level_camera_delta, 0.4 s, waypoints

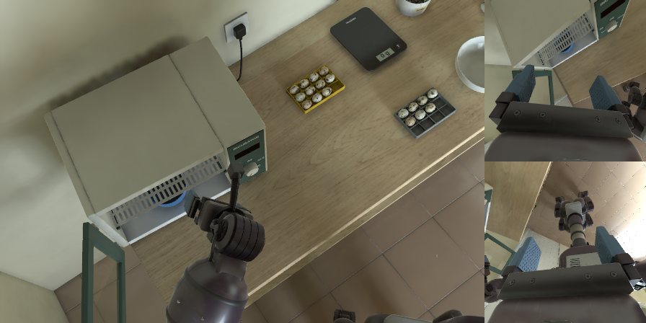R 449 789 393, 0 100 0, 98 0 -20, 94. L -120 949 314, -37 74 57, 85 51 -11, 94. Camera 1378, -6 91 40, 100 6 0

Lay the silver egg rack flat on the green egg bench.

R500500500 L471608558517491529460
